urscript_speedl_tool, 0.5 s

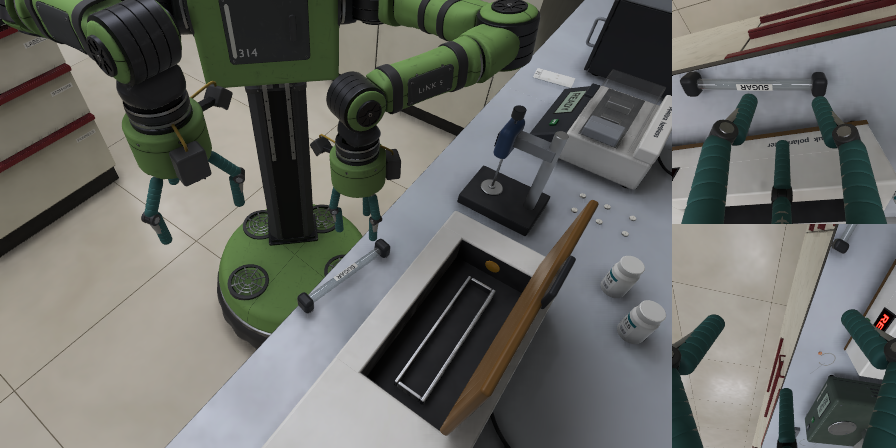R -182 452 401, 0 100 0, 99 0 13, 102. L 39 608 506, 5 99 -9, 38 6 92, 55. Camera 720, 0 77 64, 100 0 0

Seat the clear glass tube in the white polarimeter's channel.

speedl(in_tool([0.000, 0.000, 0.000, 0.00, 0.00, 0.00]), a=5) # right
rq_move(0) # right
speedl(in_tool([0.001, -0.004, 0.027, -0.02, 0.00, -0.05]), a=5) # left
rq_move(118) # left
